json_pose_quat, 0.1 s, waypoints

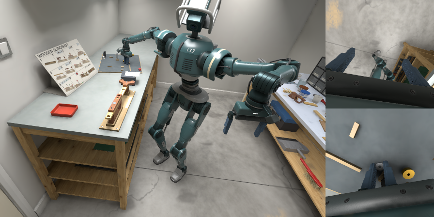R 25 -740 21, 1 0 -100, 22 -98 0, 18. L 353 535 268, -1 0 -100, 71 -71 -1, 110. Base. Camera 930 649 690, -60 -55 -58, -73 68 10
{"right": {"position": [0.025, -0.740, 0.021], "rotation": [0.000, -0.994, -0.108, -0.006], "gripper": 0.018}, "left": {"position": [0.353, 0.535, 0.268], "rotation": [0.004, -0.924, -0.382, 0.003], "gripper": 0.110}, "base": [0.000, 0.000, 0.000]}

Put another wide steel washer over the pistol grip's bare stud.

{"right": {"position": [0.025, -0.740, 0.029], "gripper": 0.000}, "left": {"position": [0.353, 0.536, 0.268], "rotation": [0.002, -0.927, -0.376, 0.004]}}
